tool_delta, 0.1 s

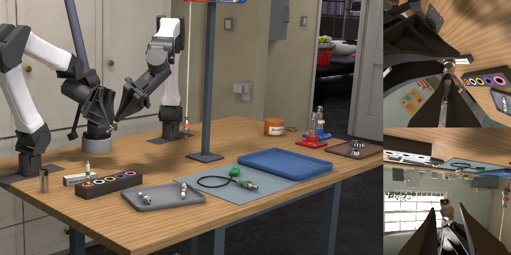R -224 384 1584, 83 32 -45, 38 27 89, 38. L -197 352 1578, -65 64 -40, 76 57 -32, 9. Camera 514, 1 23 97, 100 -4 0

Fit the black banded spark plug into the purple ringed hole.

R502502491499500500500 L500500500500500500496
